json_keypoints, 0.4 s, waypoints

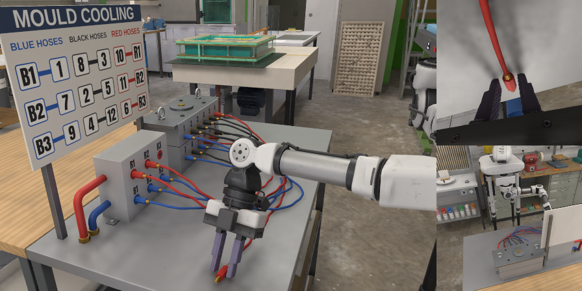R 618 408 17, 7 49 -87, -99 15 1, 25. Base. Camera 424 891 489, 35 -85 -38, -93 -38 -2
{"arm": {"points": [610.4, 348.6, 121.3, 640.9, 404.1, 16.9, 596.0, 411.1, 17.4]}, "base": [0.0, 0.0, 0.000]}

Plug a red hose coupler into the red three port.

{"arm": {"points": [610.5, 347.4, 119.1, 628.4, 405.8, 15.2, 608.3, 408.9, 15.5]}, "base": [-0.3, 0.3, 0.000]}
